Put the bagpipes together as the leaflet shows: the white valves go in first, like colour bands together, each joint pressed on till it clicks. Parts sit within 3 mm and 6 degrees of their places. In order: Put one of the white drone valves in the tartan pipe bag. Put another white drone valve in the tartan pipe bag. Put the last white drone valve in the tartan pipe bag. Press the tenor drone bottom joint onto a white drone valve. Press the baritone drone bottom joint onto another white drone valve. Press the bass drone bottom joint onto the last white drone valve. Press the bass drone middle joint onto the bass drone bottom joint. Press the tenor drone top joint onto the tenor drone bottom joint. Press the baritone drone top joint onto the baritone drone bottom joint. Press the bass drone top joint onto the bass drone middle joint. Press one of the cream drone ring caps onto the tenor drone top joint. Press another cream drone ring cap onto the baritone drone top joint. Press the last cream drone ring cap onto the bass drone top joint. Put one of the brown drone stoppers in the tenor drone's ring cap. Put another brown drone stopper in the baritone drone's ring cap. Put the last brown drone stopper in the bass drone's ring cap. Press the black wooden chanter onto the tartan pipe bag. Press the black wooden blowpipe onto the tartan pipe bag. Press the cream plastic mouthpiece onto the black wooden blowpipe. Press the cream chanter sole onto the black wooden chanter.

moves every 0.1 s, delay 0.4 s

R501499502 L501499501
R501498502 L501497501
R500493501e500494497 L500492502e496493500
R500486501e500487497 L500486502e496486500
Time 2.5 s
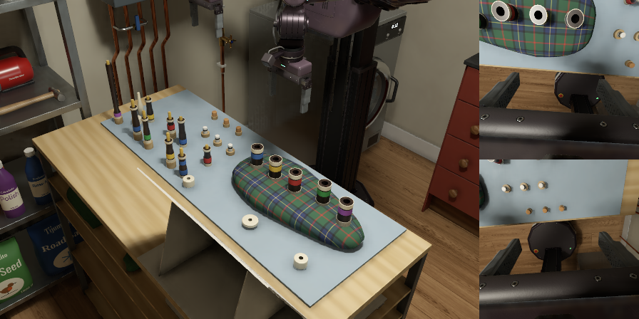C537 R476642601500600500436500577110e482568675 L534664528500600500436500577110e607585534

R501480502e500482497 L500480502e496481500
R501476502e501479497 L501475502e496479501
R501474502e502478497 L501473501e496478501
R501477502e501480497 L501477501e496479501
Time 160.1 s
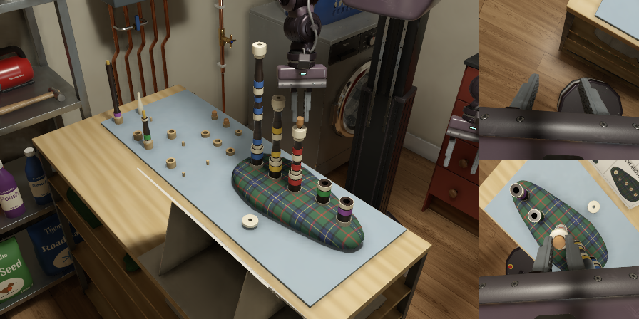C537 R537655490501595470400500497016e501576575 L645694493484594470412500547056e713574510

R500503501 Le499501499
hold
R500501502
hold
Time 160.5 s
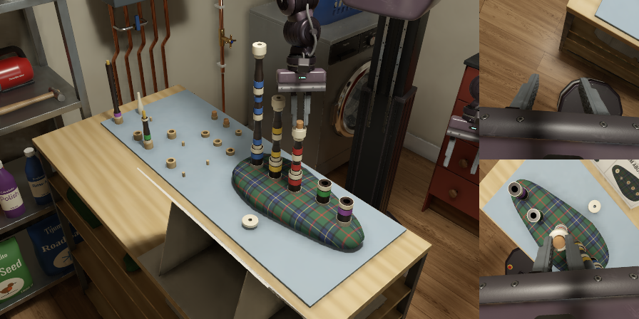C537 R537657490501595470400500498016e501577575 L645694493484594470412500547056e713574510

hold
hold
R500500502500500500540
hold
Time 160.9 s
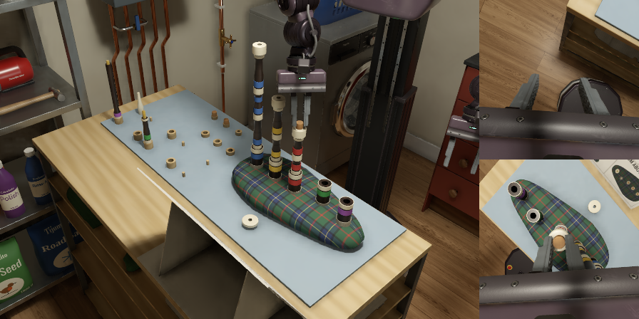C537 R537657491501595470400500498016e501576575 L645694493484594470412500547056e713574510

hold
hold
hold
hold
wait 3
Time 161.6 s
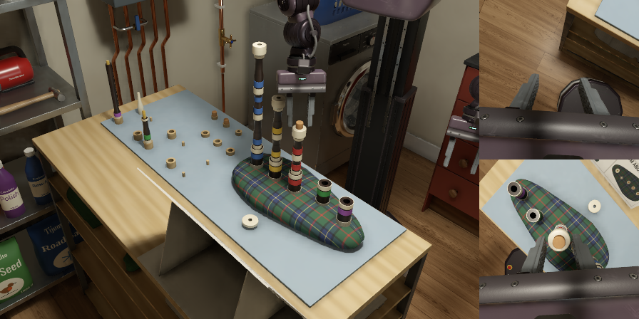C537 R537658491501595470400500497051e501576574 L645694493484594470412500547056e713574510

R500491503
R500480505
R500467510
R502457515e496476507
R504460522501501501500e496470509
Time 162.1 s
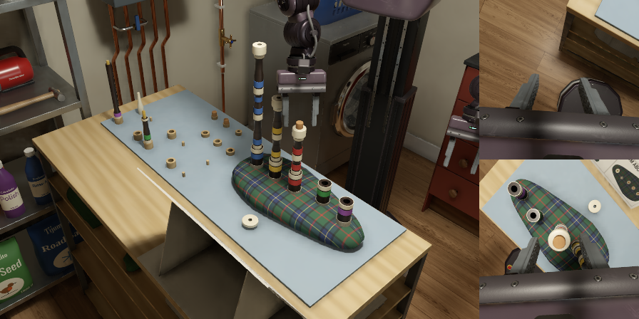C537 R537656491501595470400500497056e501576575 L645694493484594470412500547056e713574510

R505472528501503501489e496469512
R506492535501505500500e494480515
R506509541502507499500
R503523544502509499500
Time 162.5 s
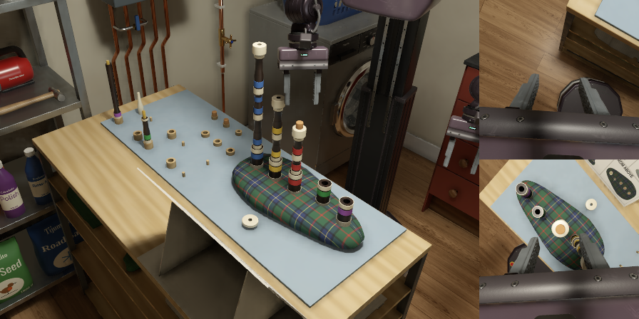C537 R538641497500595470400500498056e498566579 L645694493484594470412500547056e713574510

R499532543502510500500
R493536542503511500500
R487536541503512499500
R480534540502513499500e488516527
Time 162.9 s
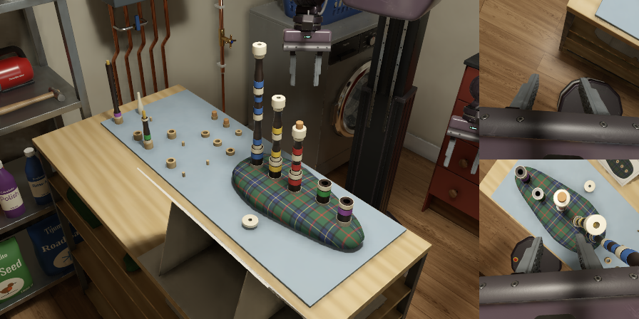C537 R541643513498596472400500509045e494563586 L645694493484594470412500547056e713574510

R475532539502514500500e489514530
R472531539503514499500e492514534
R471530539503514499500e491513537
R472529540502514499500e494511540
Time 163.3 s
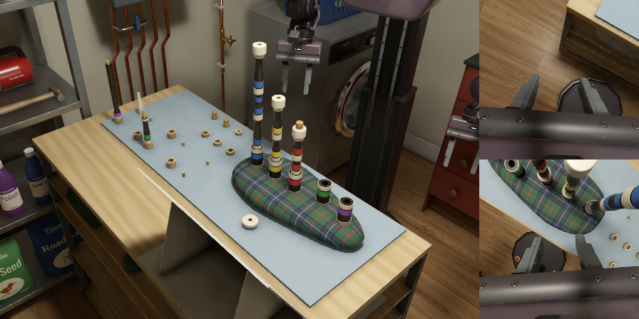C537 R535659530494597477404500527045e489571597 L645694492484594470412500547056e712574509

R475529542502514499500
R479529543502514499500
R483530544502514498500
R484531544502514498500
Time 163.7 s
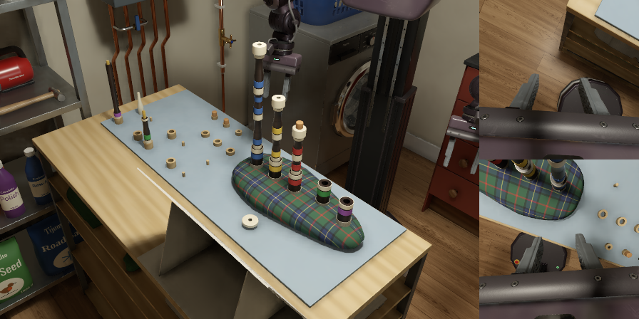C537 R523672547490598482412500547045e486577613 L645694493484594470412500547056e713574509

R483531543502514499500
R480531542502513498500
R476531539502512498500
R471532535501511499500e506501521
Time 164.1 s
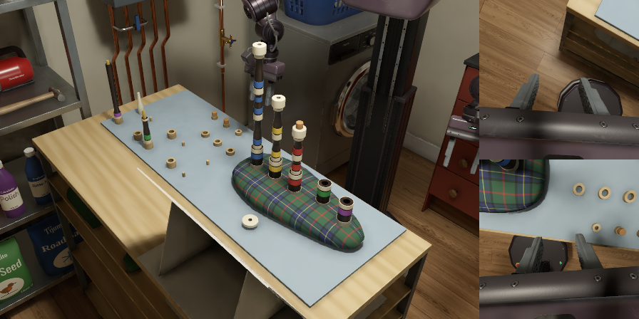C537 R515686566490599488424500565045e487582631 L645694493484594470412500547056e712574509

R467531532501511499500e505501514
R467528526501509499500e503503507
R471526521500507499500
R478521514500505499500
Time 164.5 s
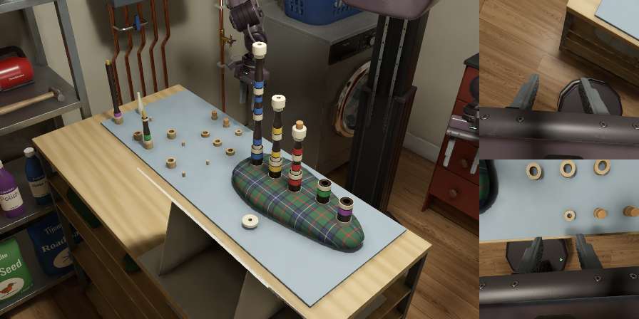C537 R505700583490599493437500578045e490583644 L645694493484594470412500547056e712574509

R486515509500503499500
R493509504
hold
hold
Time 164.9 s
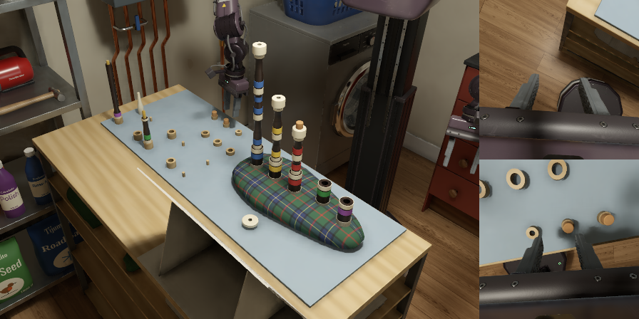C537 R493711592491599495446500584045e491584646 L644694493484594470412500547056e712574509

hold
hold
hold
R501499500
hold
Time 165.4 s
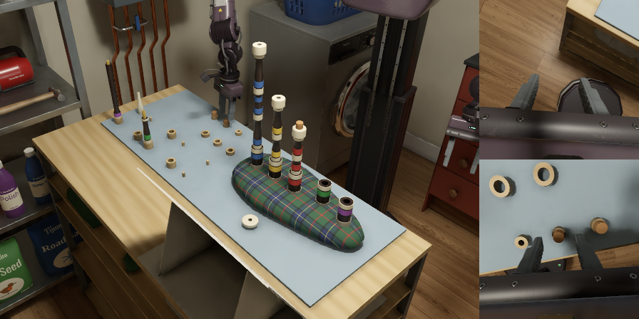C537 R490714593492600495448500585045e491586645 L645694493484594470412500547056e713574509

hold
R501507500
R501514500500501500500
R500514500
R499510499
R501505500
hold
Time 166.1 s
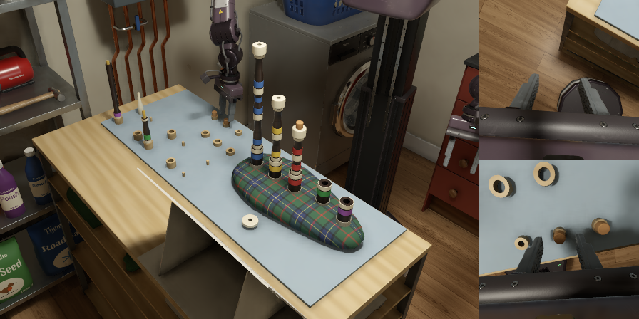C537 R490717593492600495448500585045e491588643 L645694493484594470412500547056e713574509

hold
R500499501500500501460
R500500501500500500460
R500500501500500500460
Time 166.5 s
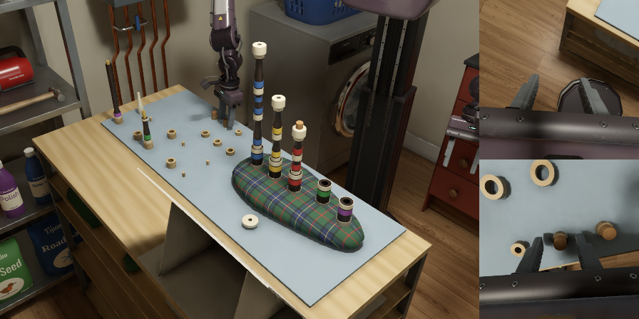C537 R490720593492600495448500586045e490589641 L644694493484594470412500547056e713574509

R500499500500500500460
R501499500
hold
R501498500
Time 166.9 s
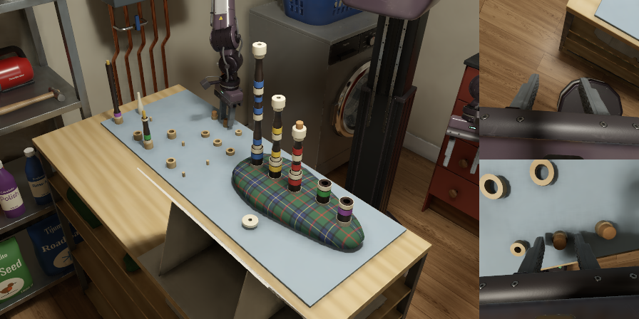C537 R490720593491599495448500586027e490589641 L645694493484594470412500547056e713574509

R501490500
R501479500500499500500
R504466497500495500500
R508457493500492500500
R515457484500490500500
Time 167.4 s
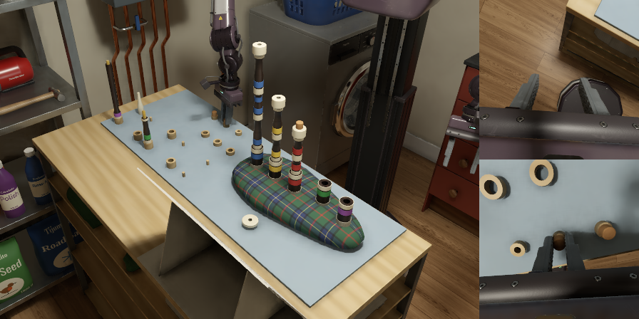C537 R490720593491600495448500586016e490589641 L644694493484594470412500547056e713574509

R521461475501489500500
R524466469501487500500
R525469465500485500500
R524468466500484500500
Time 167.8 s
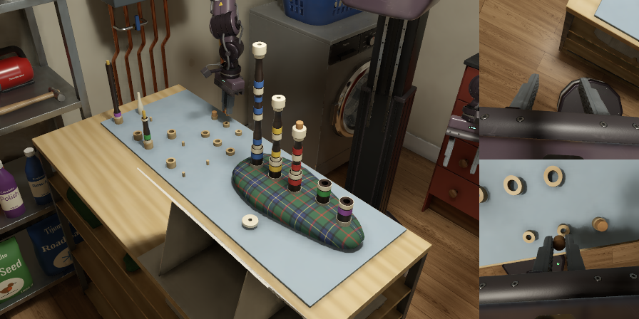C537 R492704590492599494441500581016e492582649 L645694493484594470412500547056e713574509

R523464467500483500500
R522462470500483500500e493490470
R521462471501483500500
R520462472501482500500
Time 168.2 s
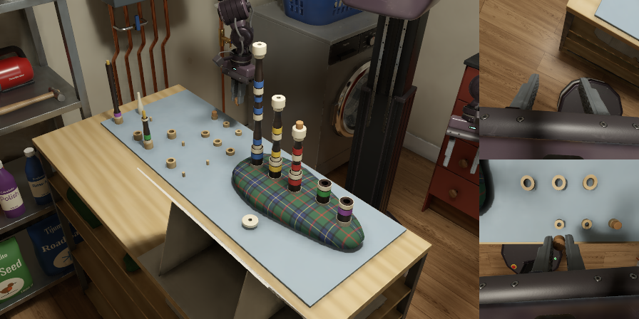C537 R502689576493599492426500567016e489581642 L645694493484594470412500547056e712574509

R521462473500482500500
R523462474500482500500
R525462474500482500500e499474466
R527463474500482499500e503461463
